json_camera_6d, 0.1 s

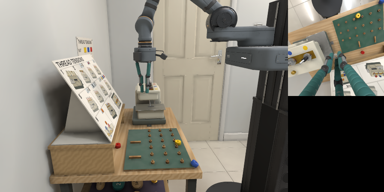R 7 -30 902, 1 96 26, 44 23 -87, 17. Base. Camera 413, -2 -96 -26
{"arm": {"position": [0.007, -0.030, 0.902], "rotation": [0.900, -0.127, 0.417, 0.436, 0.231, -0.870], "gripper": 0.017}, "base": [0.000, 0.000, 0.000]}

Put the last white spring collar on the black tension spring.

{"arm": {"position": [0.015, -0.075, 0.922], "rotation": [0.900, -0.136, 0.414, 0.435, 0.231, -0.870], "gripper": 0.010}, "base": [0.000, 0.000, 0.000]}
